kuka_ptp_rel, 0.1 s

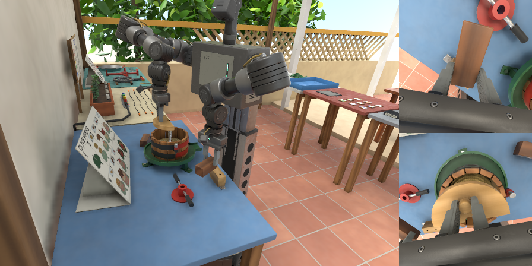R joints 111 7 -105 116 -70 13 38, 422 -48 1066, 1 0 -100, -34 -94 0, 20. L joints 103 33 -122 135 -65 -10 16, 372 237 962, 1 0 -100, 15 -99 0, 39. Torso joints 808. Base. Camera 979 794 1471, -63 -65 -43, -74 68 5

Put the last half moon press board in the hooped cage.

R: PTP_REL {A1 -0.67, A2 0.02, A3 -0.31, A4 0.58, A5 0.15, A6 -1.00, A7 0.44}
R: GRIP(0.1)
L: PTP_REL {A1 0.02, A2 -0.03, A3 0.00, A4 0.14, A5 -0.02, A6 -0.07, A7 0.16}
L: GRIP(0.0)
